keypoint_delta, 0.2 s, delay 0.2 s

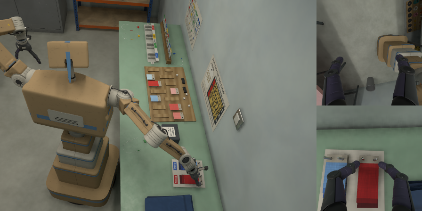R 474 1490 616, 50 87 0, 1 0 -100, 45, tips 0 -31 146, 0 31 147. L -659 1293 1270, 0 100 0, 99 0 -16, 126, tips 0 75 146, 0 -74 147. Base. Camera 1528, 12 79 60, 99 -15 0

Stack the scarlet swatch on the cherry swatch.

R507459541500501497501501506t500499500i500500500 L500500500499500500499500500
